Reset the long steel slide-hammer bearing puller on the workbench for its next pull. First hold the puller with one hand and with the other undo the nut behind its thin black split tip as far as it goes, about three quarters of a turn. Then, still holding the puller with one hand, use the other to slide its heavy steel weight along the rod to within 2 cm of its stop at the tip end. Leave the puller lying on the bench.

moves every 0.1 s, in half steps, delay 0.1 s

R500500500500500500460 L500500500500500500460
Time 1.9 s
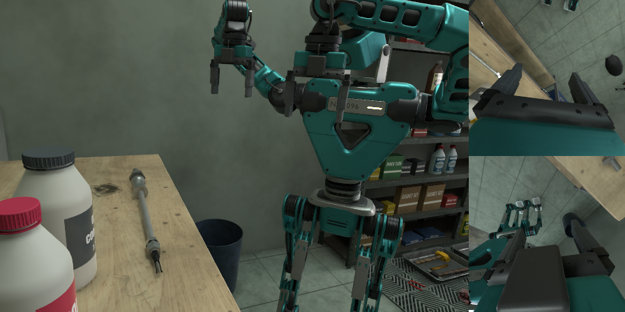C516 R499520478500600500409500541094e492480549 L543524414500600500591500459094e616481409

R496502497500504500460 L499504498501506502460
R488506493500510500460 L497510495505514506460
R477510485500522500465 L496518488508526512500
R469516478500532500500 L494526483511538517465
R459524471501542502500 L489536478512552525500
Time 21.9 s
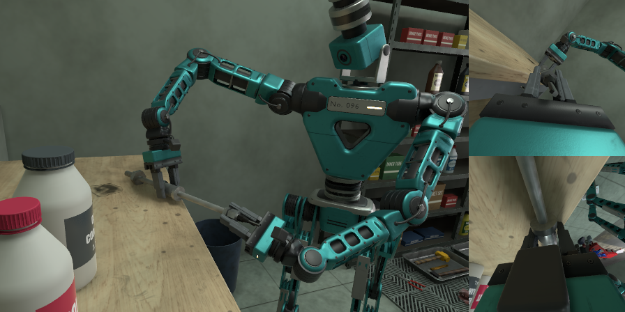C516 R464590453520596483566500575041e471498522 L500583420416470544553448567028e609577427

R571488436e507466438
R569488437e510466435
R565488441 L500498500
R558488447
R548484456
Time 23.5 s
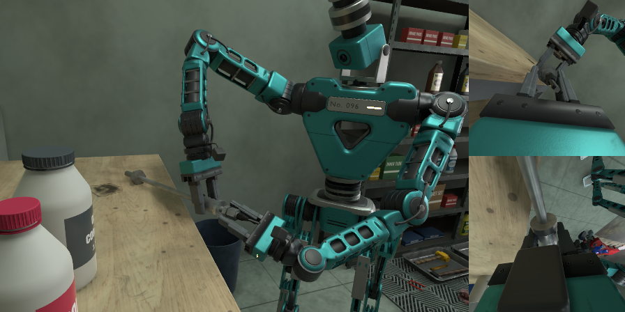C516 R489587430521596482566500575041e476488498 L500582420416470544553449567041e610577427

L517504489
L535508480
L553510467e536520496
L564508457
L567506451
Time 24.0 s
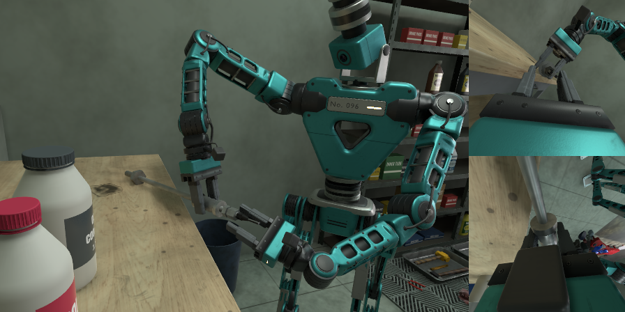C516 R489587430521596482566500575041e476488497 L509584415415470544553448567044e618581426

R500492500 L565502450
R496490496500502500500 L555498457
R490488489500504500500 L543496465
R483488484501508502500 L531496473
R478490478501510502500 L521496483
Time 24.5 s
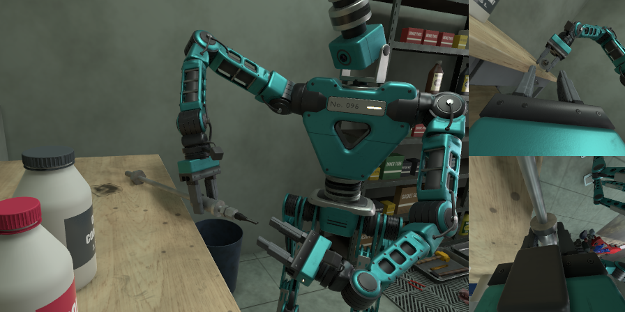C516 R488587428521596481568500573041e476489496 L524585403415470544553449567044e627581421

R470490470501514502500 L510498493
R462490463501518502500 L502498499
R456492461501520502500 L500498500
R455494464501520502500
R453492468501520502500
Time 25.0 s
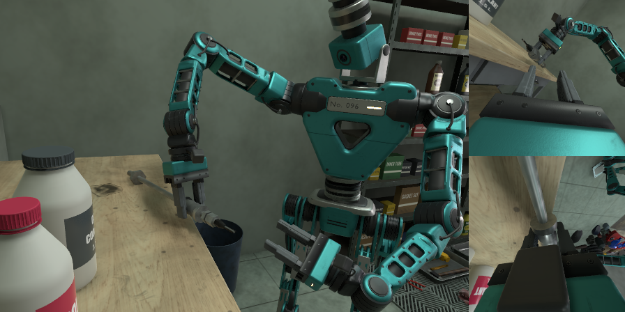C516 R478587419517596479579500561041e477491490 L526584401415470544553449567044e628581421

R451492469499520503500
R454492471499518503500
R459492476500516500500
R463492480500514500500
R467498483501512502500
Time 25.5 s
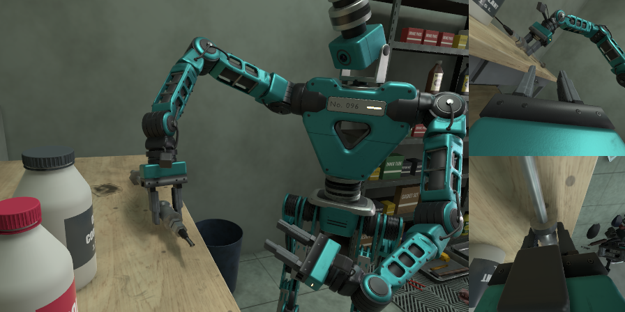C516 R465587411512596476589500545041e477496484 L526584401415470544553449567044e628581421

R474514488506510504500
R478526491510508506500
R484522495507506505500
R489508496504504503500
hold
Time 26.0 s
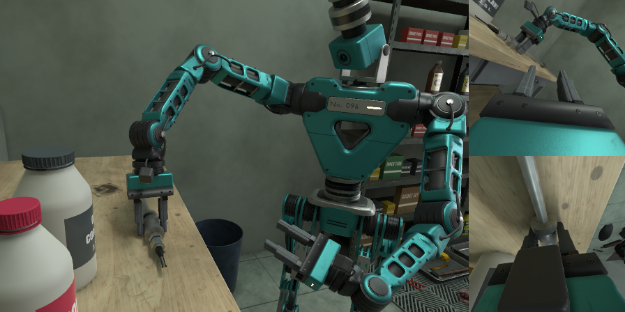C516 R459592408507598482593500537041e479500476 L526584401415470544553449567044e628581421

R498500501
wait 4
L500502500
hold
hold
hold
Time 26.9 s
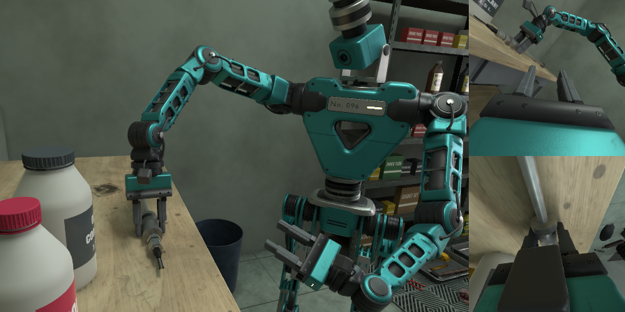C516 R459592408507598482593500537041e479500476 L526584401416470544553449567044e628581421

R498504501500502500519
hold
R498502501
hold
R503500501
R503494501
R500476504
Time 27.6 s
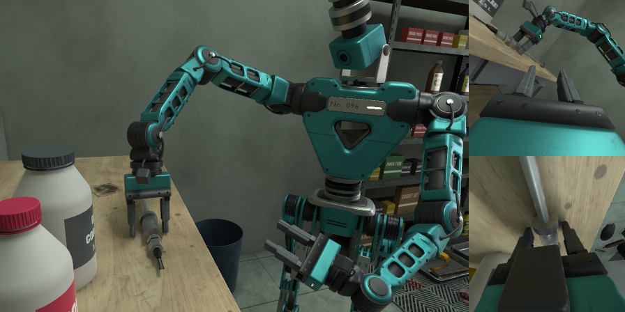C516 R459592408507598482593500536060e479500476 L526584401416470544553449567044e628581421

R499454512
R506430521
R514414529e496452555
R526414539
R536422545e499456570
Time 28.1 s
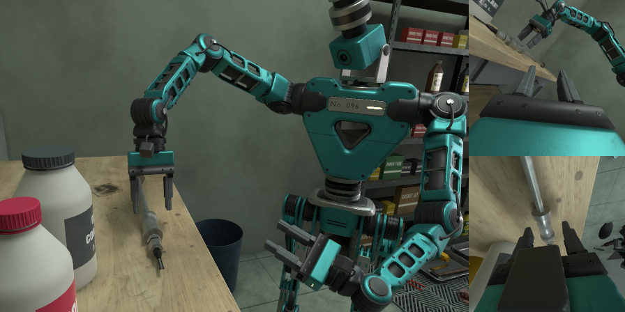C516 R461575413507598481593500536060e479488488 L526584401416470544553449567044e628581421

R545436547e499466570
R548450543e503470561
R539468534
R529482522
R514494511
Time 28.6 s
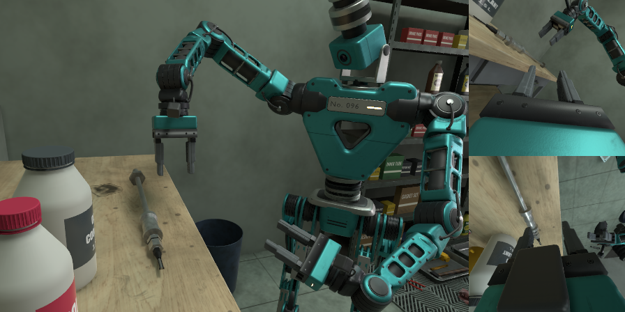C516 R472561424507598481593501536060e480480503 L526584401416470544553449567044e628581421

hold
R500500500
hold
hold
hold
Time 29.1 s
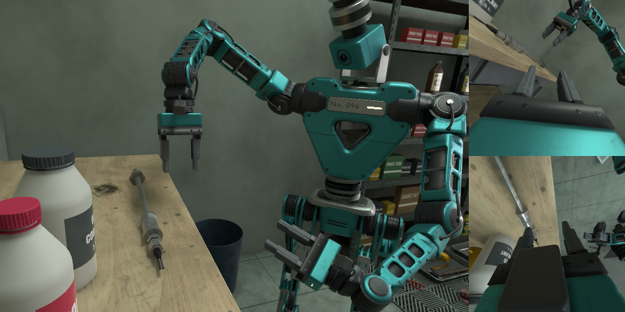C516 R473560425507598482593500536060e480480503 L526584401416470544553449567044e628581421

hold
hold
hold
hold
hold
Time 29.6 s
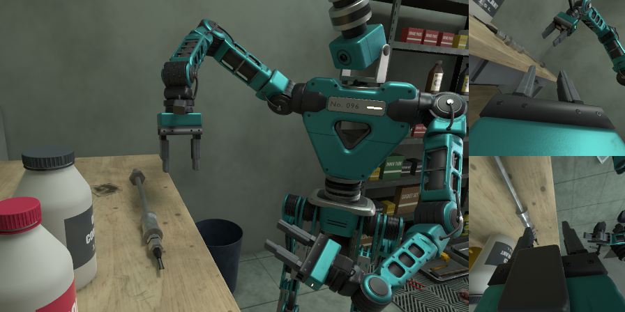C516 R473560425507598482593500536060e480480503 L526584401416470544553449567044e628581421

done
